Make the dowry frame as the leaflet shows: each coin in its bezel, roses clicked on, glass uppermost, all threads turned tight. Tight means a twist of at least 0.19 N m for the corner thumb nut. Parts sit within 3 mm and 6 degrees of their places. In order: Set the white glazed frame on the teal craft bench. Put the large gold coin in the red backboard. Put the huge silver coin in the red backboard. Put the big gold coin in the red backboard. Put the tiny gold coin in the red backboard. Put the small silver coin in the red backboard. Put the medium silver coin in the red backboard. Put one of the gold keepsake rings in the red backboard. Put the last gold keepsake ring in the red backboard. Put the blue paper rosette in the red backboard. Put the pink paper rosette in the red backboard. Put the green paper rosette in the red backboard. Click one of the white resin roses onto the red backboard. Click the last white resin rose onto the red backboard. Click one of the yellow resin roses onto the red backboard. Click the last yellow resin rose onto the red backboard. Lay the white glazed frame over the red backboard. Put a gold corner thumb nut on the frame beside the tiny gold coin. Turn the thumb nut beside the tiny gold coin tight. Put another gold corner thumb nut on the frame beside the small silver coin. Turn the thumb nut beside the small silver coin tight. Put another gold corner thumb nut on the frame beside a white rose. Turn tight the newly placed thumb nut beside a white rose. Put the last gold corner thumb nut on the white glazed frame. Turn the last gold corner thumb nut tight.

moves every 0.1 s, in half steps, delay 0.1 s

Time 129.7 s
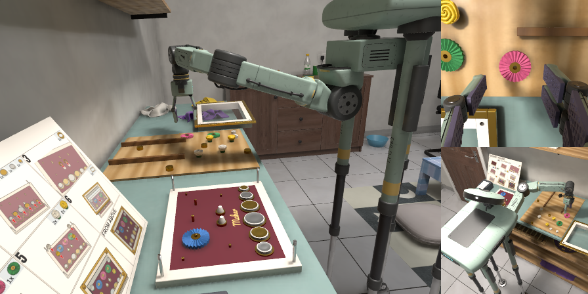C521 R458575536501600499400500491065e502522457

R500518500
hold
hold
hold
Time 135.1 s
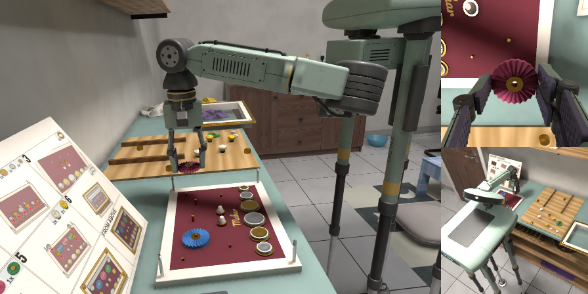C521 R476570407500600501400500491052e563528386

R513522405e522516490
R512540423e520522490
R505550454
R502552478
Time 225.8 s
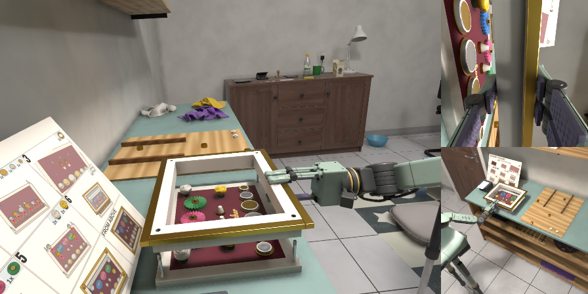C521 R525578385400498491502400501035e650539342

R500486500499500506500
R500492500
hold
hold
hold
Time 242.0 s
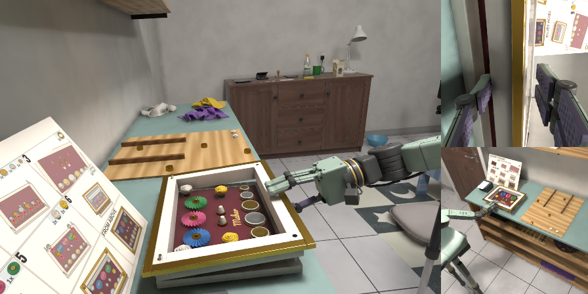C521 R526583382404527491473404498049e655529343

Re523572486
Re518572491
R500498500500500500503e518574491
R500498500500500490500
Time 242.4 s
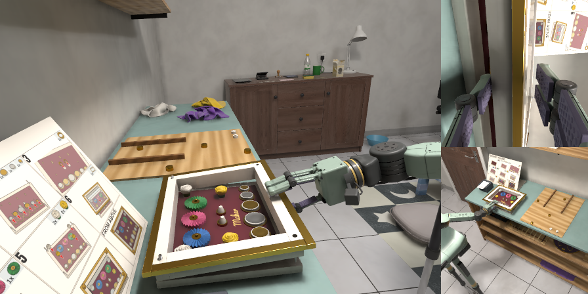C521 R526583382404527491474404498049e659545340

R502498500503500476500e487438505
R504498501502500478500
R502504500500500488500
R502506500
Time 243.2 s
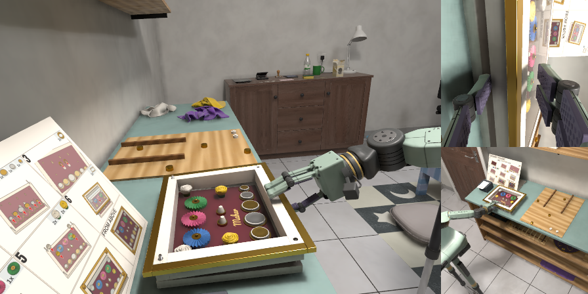C521 R527585382409540492460408497052e658539341

R504508501
R506504501
R510500502500500500503
R514494501501500494500
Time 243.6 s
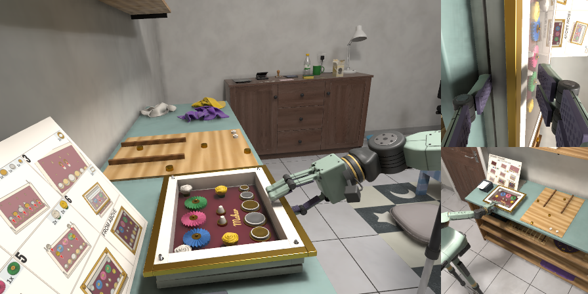C521 R528586382409540492460408497052e659540341

R520488502501500486500
R516488503500500488500
hold
hold
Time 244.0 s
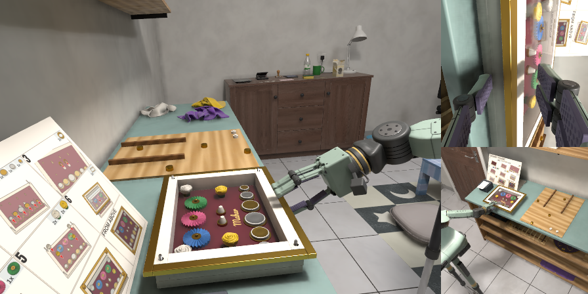C521 R532584383411546492455411497052e660531342

hold
hold
hold
R500500498
R500502498
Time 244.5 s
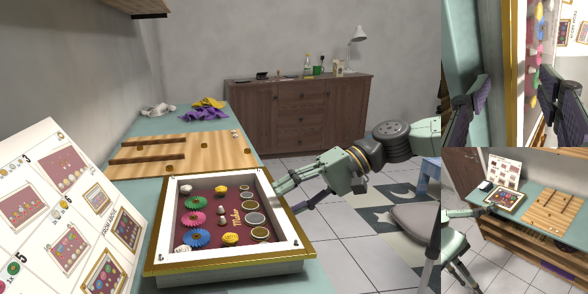C521 R532584383412546492454411497056e660531343

R500502498
hold
hold
hold
Re505524495
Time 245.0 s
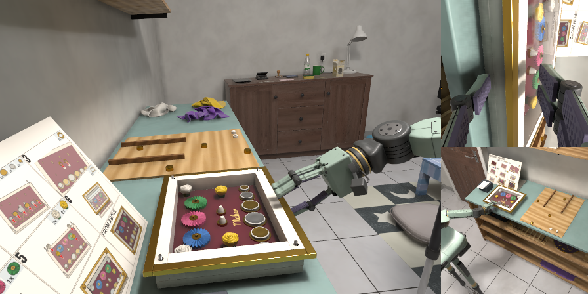C521 R532584382412546492454411497055e660531343

Re510548490
Re513564488
Re508568491
Re507576493
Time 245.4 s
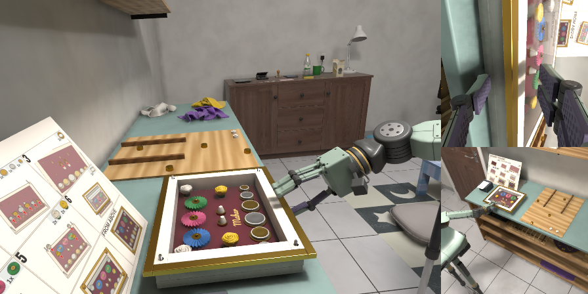C521 R532584382412546492454411497055e662539341

Re509578496
Re504576501
Re501576504
R500498500500500500505e503576507
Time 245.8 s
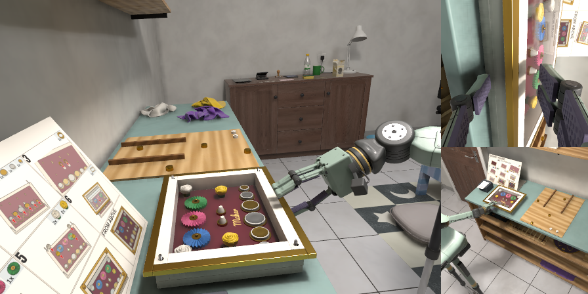C521 R532584382412546492454411496055e663555340

R504490499502500492500e495540505
R506480499502498482500e484478497
R506468501501500476500e473430494
R506460501502500472500
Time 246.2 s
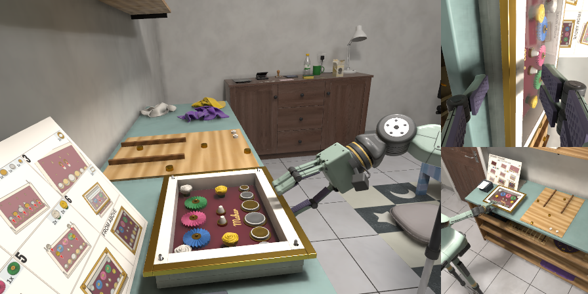C521 R532582382415552492448414496060e662562341

R504458503505500466500
R501458504503500464500
R497462514503500464500
R494468527503498466475
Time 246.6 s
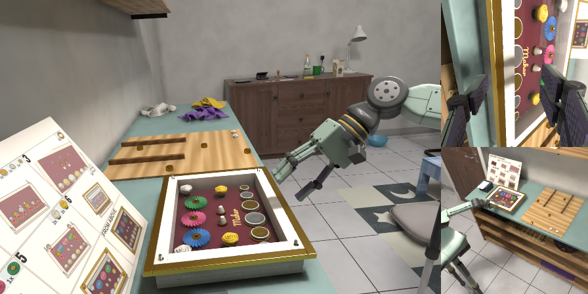C521 R533574382429570493430429494060e654543341

R492478551505494476500e434446523
R488486571506488489500e436458526
R489494575507478493500e433466529
R489500573510470492500e430466535
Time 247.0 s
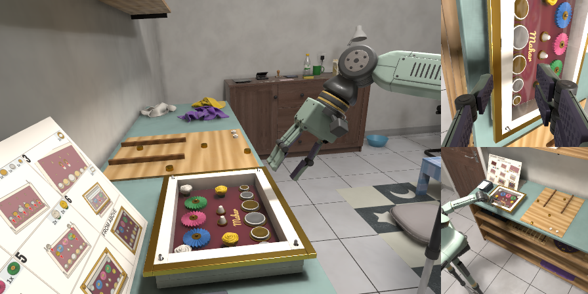C521 R532568393443582493419443488045e640531346

R491502565512466490500
R492502562512466490500
R492502562512466490500
R492502560512466492500
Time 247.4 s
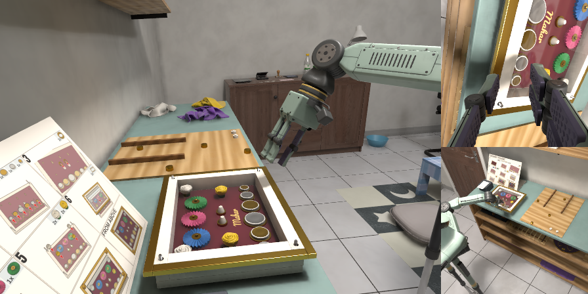C521 R530568408451586487421450464035e625525354

R492502562512466492500e439480549
R492502562512466490500e443482550
R492502562512466490500e445488550
R492502562512466490500
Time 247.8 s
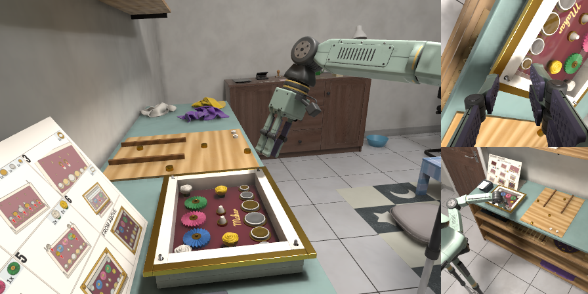C521 R528569421461591484430460441035e612522364

R492502562512468492500
R494502562512468492500
R494502562512466490500e454496556
R492502560512466490500e458496555
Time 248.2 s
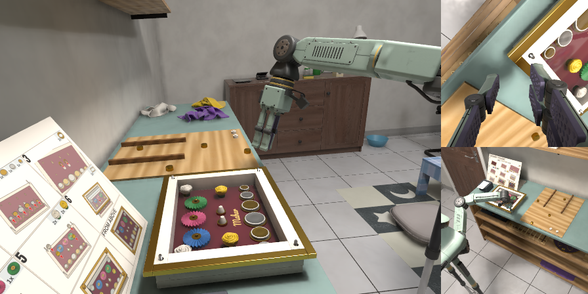C521 R526569435472595484446470422035e601521375

R492500562512466490500e461502553
R492502562512466490500e463506554
R491502564512466492500e467506554
R494502562512466492500e471506551
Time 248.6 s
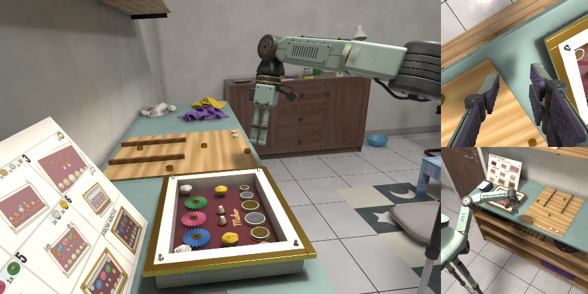C521 R524570448483598487466482408035e592521387

R494502562512466492500
R492502562512466492500
R491502565512466490500
R491504567512468490500
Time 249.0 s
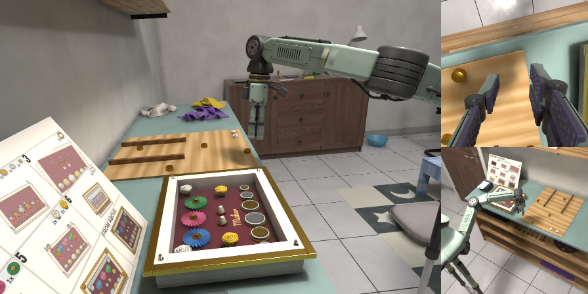C521 R523570461492599492491491401035e586523399

R489510577511472494500e478510561
R489518585509478496500e478510569
R490530569505488497500e483516556
R493544544
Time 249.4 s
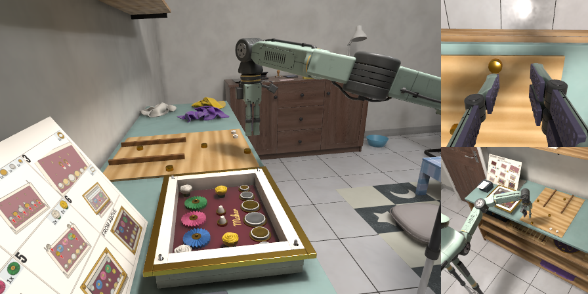C521 R521571475499600498510498401035e581526413

R496540520
R499528506
R500514500
hold
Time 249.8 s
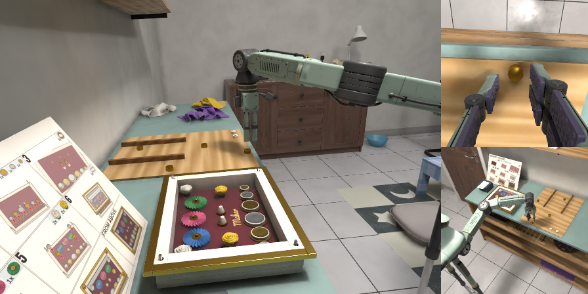C521 R520580484500600499513499401035e579530417

R500500500
hold
R500502500
R496512497
R491524496
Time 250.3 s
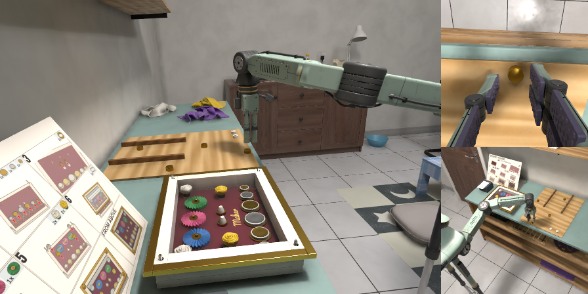C521 R520581484500600499513499401035e579530417

R491536496500498500500
R495542497
R498536498e499512494
R500524500
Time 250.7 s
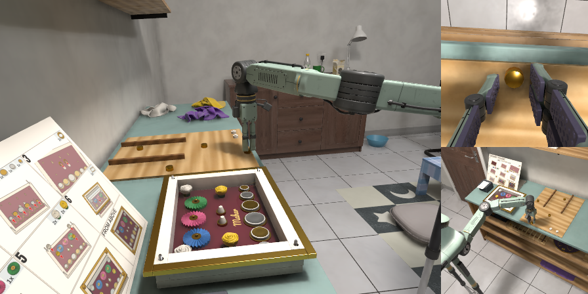C521 R518588483500600499514499401035e578534416

R500512502
hold
R500500500
R500500500500500500465
hold
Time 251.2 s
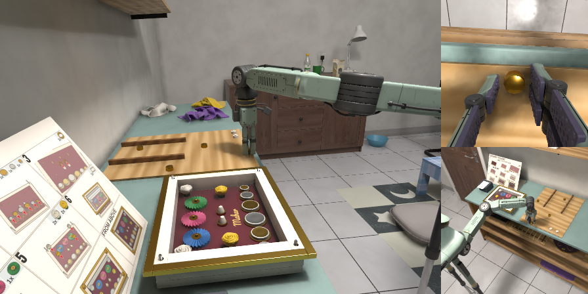C521 R518591483500600499514499401035e578535416

R500500500
hold
hold
hold
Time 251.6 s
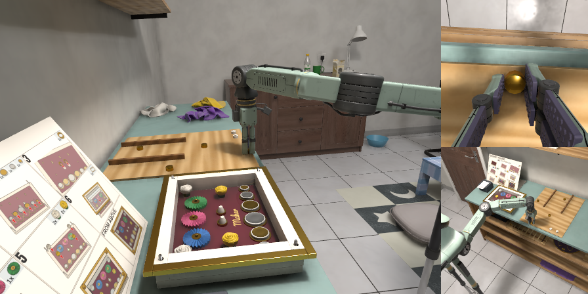C521 R518591483500600499514499401024e578535416

hold
hold
hold
hold
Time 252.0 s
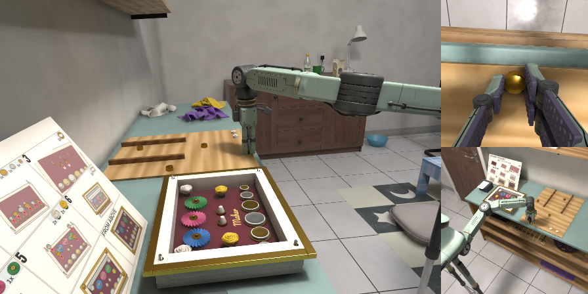C521 R518591483500600499514499401023e578535416

R500484500
R500464500
R501438494
R501422486e511460498
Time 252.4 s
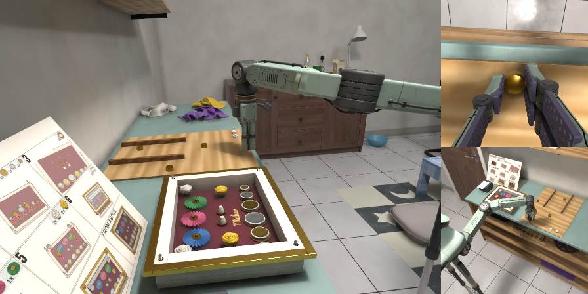C521 R518586483500600500514499401023e578534416

R500422467500496500500e516456483
R502440451500488500500
R500466447500478500500
R502482451500468500500
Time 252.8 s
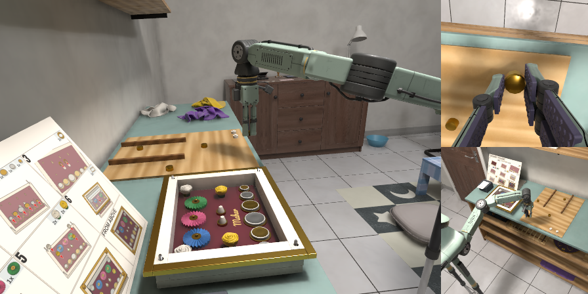C521 R518571475499600500520500402023e581526413

R501494455500464500500
R500498459500464500500
R502500462500464500500
R502500460500462500500e512490472
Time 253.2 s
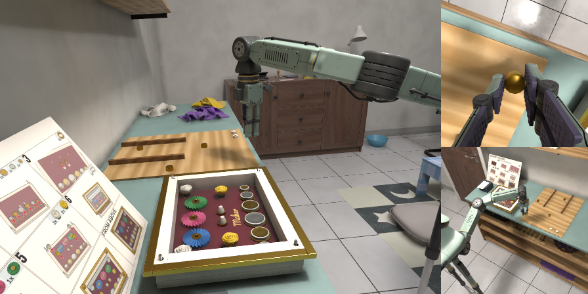C521 R518570466499600500545500411023e583525405

R500498459500462500500e514488472
R502498460500462498500e513492474
R502500462500464498500e513494474
R500500461500464500500
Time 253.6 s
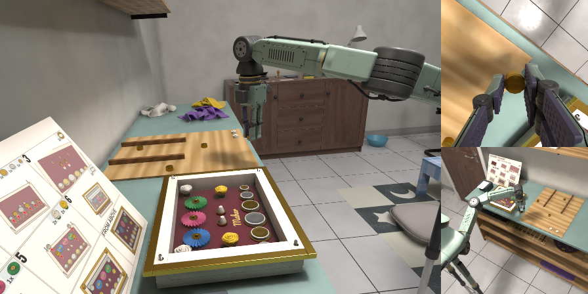C521 R519570457500600500569500427023e586523399

R500500461500462500500
R502500460500464500500
R502500460500464500500
R502498460500462500500
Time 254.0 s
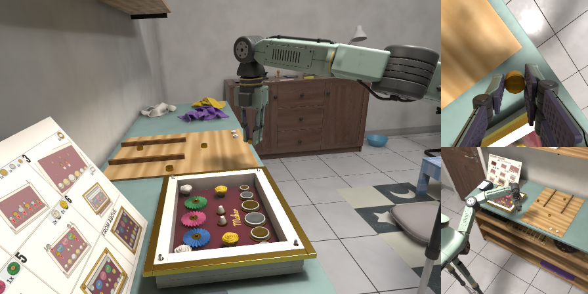C521 R519570448500600500586500449023e588522393

R502498460500462500500e515490478
R502500460500462500500e514488480
R500500461500464500500
R500500461500464500500
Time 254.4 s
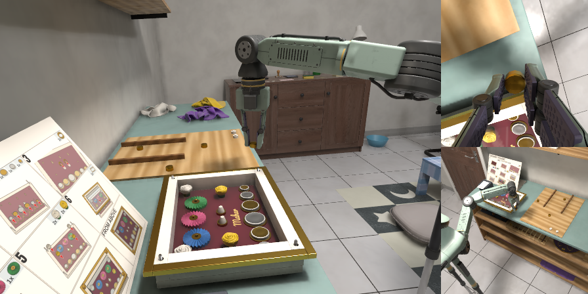C521 R519570440500600500597500475023e592521388

R502500462500464500500
R502500460500462500500
R501500453500462500500
R502502449500466500500e518490479
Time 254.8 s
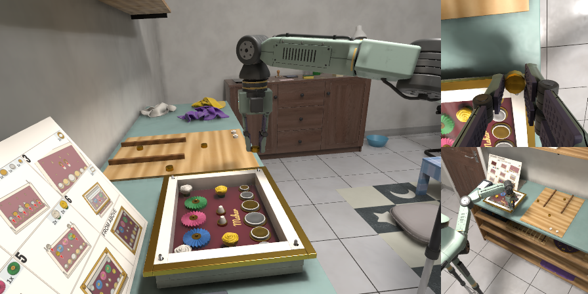C521 R519570431499600500600501503023e595520383

R501506443500476500500
R501510443498486500500
R500516461
R500516482
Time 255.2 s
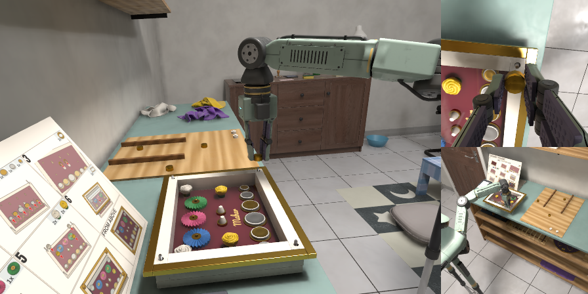C521 R520572419500600500598500519023e599520378

R501510494
R500504498
hold
hold
hold
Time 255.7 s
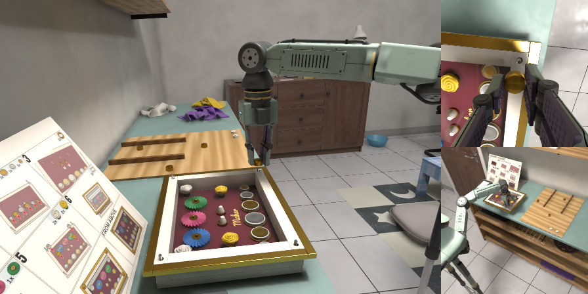C521 R520574418500600499598500519023e600521377

R501500504
R502502511
R502504513
R500504510
R500504510502500500500
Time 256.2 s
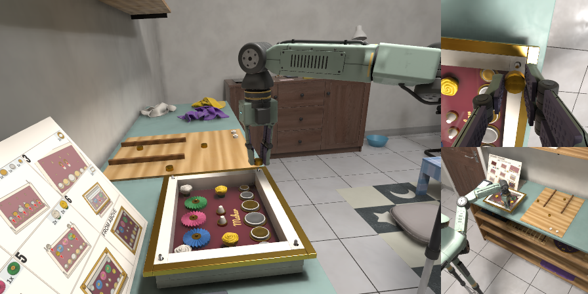C521 R520574420500600499598500519023e599521377

R502504511
R502506509
R500506508
R499508506
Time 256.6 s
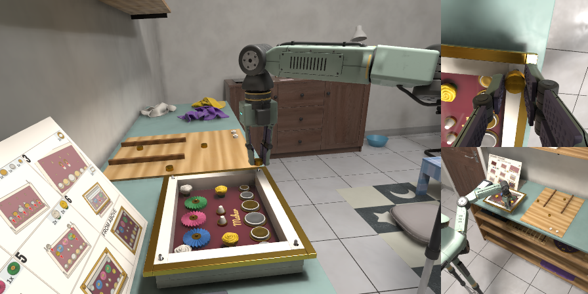C521 R520575422499600500598501519023e599522377

R500510502
R500512500e500498500
R500512500
R500508500
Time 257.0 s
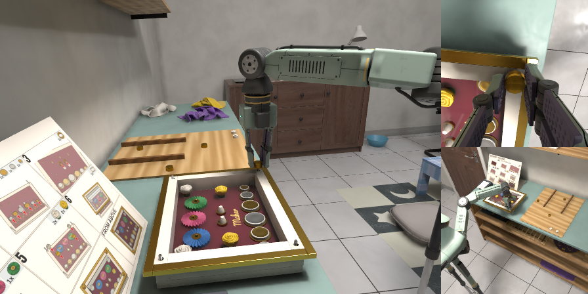C521 R520578422500600500598500519023e598522377

R500508500
R500510500
R500506500
hold
